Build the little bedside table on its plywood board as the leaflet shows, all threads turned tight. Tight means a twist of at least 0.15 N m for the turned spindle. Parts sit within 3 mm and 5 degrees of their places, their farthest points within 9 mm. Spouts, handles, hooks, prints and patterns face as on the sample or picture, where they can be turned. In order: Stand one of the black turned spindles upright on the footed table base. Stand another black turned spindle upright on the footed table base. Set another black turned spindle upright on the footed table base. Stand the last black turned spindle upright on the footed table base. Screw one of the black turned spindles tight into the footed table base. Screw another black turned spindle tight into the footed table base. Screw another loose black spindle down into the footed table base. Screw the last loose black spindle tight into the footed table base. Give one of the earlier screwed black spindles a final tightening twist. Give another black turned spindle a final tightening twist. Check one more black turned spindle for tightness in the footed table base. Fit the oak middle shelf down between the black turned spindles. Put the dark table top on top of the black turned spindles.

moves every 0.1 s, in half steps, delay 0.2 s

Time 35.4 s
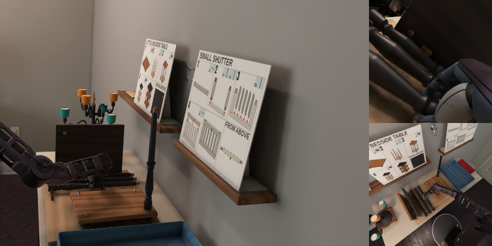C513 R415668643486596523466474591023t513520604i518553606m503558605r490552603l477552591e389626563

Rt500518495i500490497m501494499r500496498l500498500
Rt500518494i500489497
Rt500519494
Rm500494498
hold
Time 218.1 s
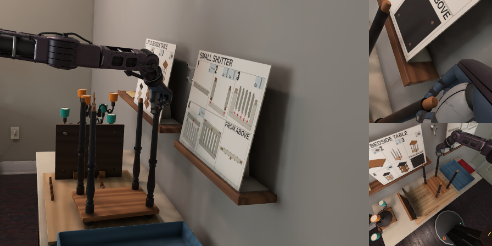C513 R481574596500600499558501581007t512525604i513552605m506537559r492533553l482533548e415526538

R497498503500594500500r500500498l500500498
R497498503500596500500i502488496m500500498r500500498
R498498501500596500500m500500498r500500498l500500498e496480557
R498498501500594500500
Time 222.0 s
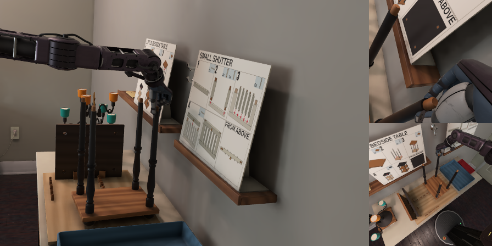C513 R481574596500600500545500590008t512524605i513552606m505537562r492534556l482532550e415527541

R496498501500580500500m500500497r500500498l501500498
R496498501500592500500m500500497r500500498
R497498503500596500500t503514496r500500498l500500498
R497498503501598498500
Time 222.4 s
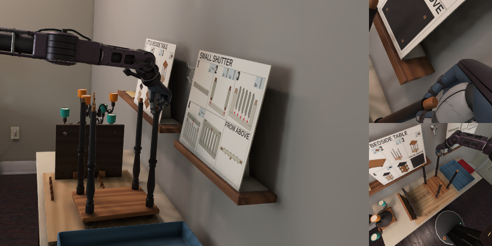C513 R481574595500600499569501572006t511526604i514552606m505537559r492533553l483532548e415522535

R497498503501600498500i501486495m500500497r500500498l500500498
R498498501501600498500e496490567
R498498501500600500500
R499498502500598500500t504514495m500501498r500501498l500501499
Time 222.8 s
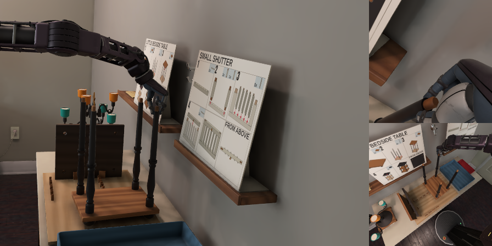C513 R481574595500600499599500516006t511526605i514552606m505537556r492533551l482533546e415517540

R497498503500580500500t502508498i501493498m500500499r500500499
R495498503500546500500t500501500i500499500m500500501r500500501l500500501
R496498501500500500500t500499500i499503500l500499501
R496498501500452500500t501497500i500504500r500500501e512482443
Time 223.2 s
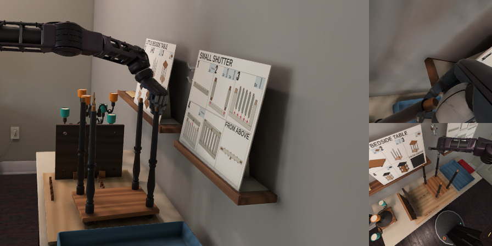C513 R481574596500600500590500456007t511525605i513551605m505537553r492534549l482533544e413518557

R496498501500418500500t501494500i500507500m500500502r500500501l500500501
R494498498501404502500t502494500i500506500m500499504r500500502l500500502
R496498501501402502500t501497500m500500504e506498419
R495498503502402501500t501500500i500501500m500500505r500500502l500500503
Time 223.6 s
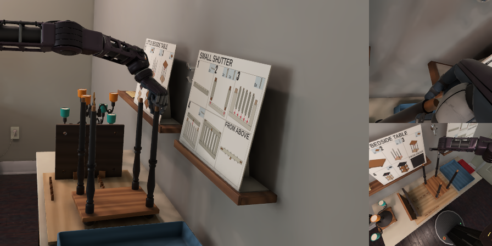C513 R481574596500600499597500475012t511521605i513556606m505537555r492533550l482532545e414517550

R497498503502402501500m500500502r500500502
R498498501502404501500m500500502l500500502
R498498499501406498500t500507500i500494500m500500502r500500503l500500502
R498498499501408498500t500506500
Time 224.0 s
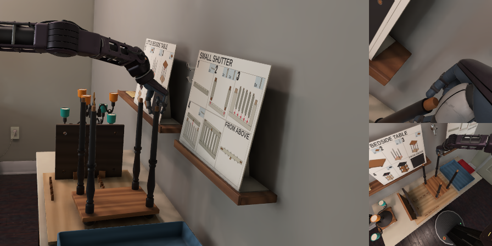C513 R480574596499600499592501540017t512519605i513560606m505536560r492533553l482532548e415518537

R498500501500418500500t500506500i500493500
R495500503502448501500t500506500i500493500
Rt500503500i500498500
Rt501506498i501494498r500501499l501500499
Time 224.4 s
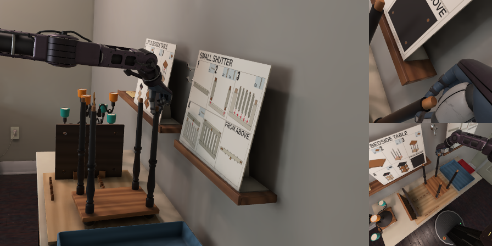C513 R481574595500600499553501585008t512524605i513554606m506536562r492533556l482532550e415525539

R496498499499502498500t502511496i502490496m500500498r500500498l501500498
Rt502514495i503485495m500500497r500500497
R498498501498512499500l501500498
R497498503500542500500t501514496i502485495m500500497r500500497l501500498e500478471
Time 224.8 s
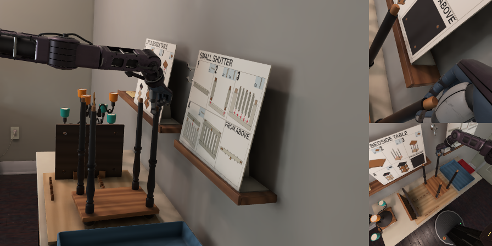C513 R481574595500600500545500589006t512526605i513553606m506537562r492534555l482532549e415526540

R495498503500572500500m500500497
R494498500500588500500t502514496i501487495r499500498l500500498
R496498501500594500500m500500497r499500498l500500498
R497498503500596500500
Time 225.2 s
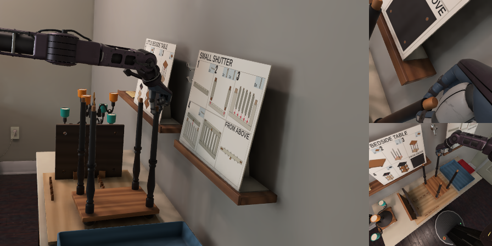C513 R481574596500600499565501576006t511526604i513552606m506537558r492533552l483533547e415523536

R497498503501596498500i502486495m500500497r500500498l500500498e499470549
R499498504501598498500
R499498502501598498500
R498498501500598500500t503514496m500501499r500501499l500501499
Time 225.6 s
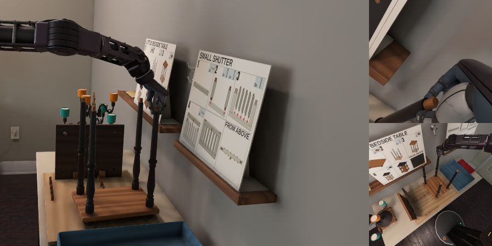C513 R481574596499600499597501522006t511526604i513552605m506537555r492533550l483533545e415515540

R498498501500592500500
R497498503500562500500
R497498503500528500500
Rt505515496i502487496m500500499r500501499l500501499
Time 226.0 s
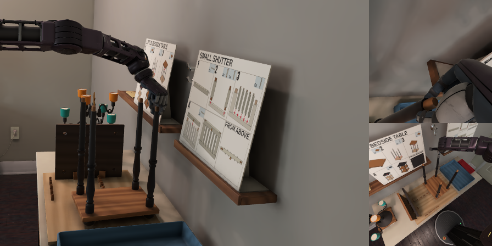C513 R481574595500600499591500460007t511525605i513551605m506538553r492534548l482533544e413517556

hold
hold
Rt502508498i501494498
R498500501500492500500t499500500i500500499m500500501r500499501l500499501
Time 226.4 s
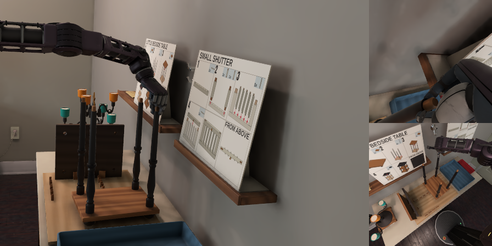C513 R481574595500600499586500449007t512525605i513551605m506538553r492535547l482534543e412519561

R498500501500462500500t499498500i500502500
R498498499502428501500t500496500i500504500e518474420
R496498499502408501500t501494499i500506500m500500502r500500501l500500501
R494498498500402500500m500499504r500499502l500500503
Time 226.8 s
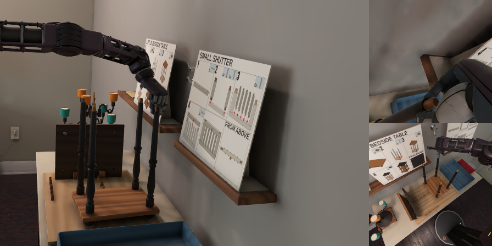C513 R481574596500600499590500457009t511524605i513553605m506538553r492534548l482534543e413518557

R494498500500402500500t501497500m500499506r500500504
R495498503500402500500t501500500m500499506l501499504
R497500503502404501500m499500505l501499503
R498500501502406501500t501506500i500495500r500500504l501500503
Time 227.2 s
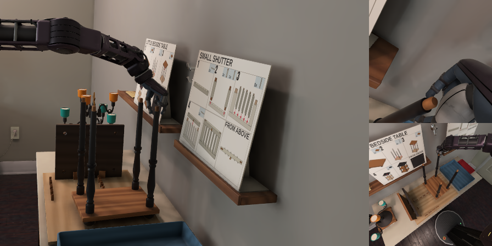C513 R481574595500600499598500518017t512518604i513559605m506537557r492533550l481533546e415515541

R498498499502408501500t500505500l500500502
R498498499500408500500t500505500i500495500m500500501
R496500501501434498500t500504500i500495500
R495500503501466498500t500504500i500495500
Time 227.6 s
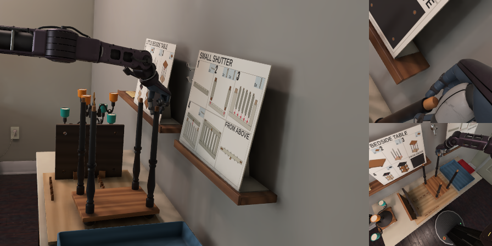C513 R481574595499600499569501573011t513522604i513556605m505537562r492533555l482533549e415522536

Rt500502500i500499500
R496498501500500500500t501504498i501495498
Rt501509497i502490497m500500498r500500498l500500498
R496498501498506499500t501513496i502486495m500500497l501500498
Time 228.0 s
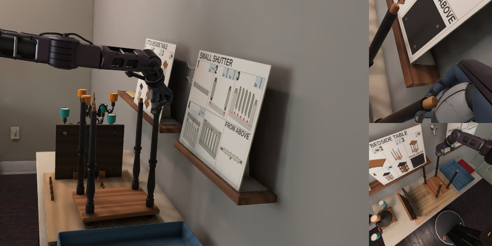C513 R481574596500600500544500590008t513525605i513553606m505536562r492533555l482533550e415526541

R496498501498530499500r500500497e501478473
R496498501498562499500m500500497l501501498
R496498501501584498500r500500498
R496498501501592498500t502513496m500500497r500500498l500500498
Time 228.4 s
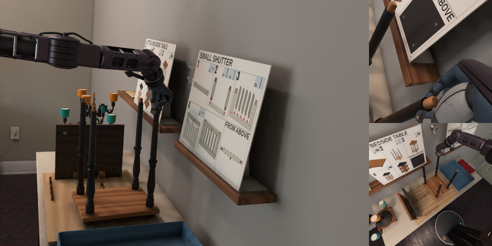C513 R481574596500600499551501586006t512526604i513552605m505537560r492533553l483533548e415525539

R498498501502592501500r500500498l500500498
R497498503502596501500
R497498503500598500500m500500498r500500498l500500498
R498496501501598498500
